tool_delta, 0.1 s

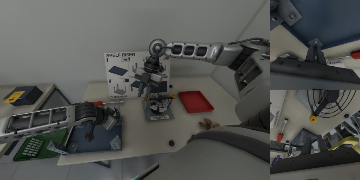R 38 325 278, -23 91 -36, 85 0 -53, 24. L -105 458 222, 27 91 32, -76 0 65, 12. Base. Head -26 46. Camera 499, 0 72 70, 100 0 0

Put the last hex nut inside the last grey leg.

R500500500 L503500506500500500488 B500500500 E499499
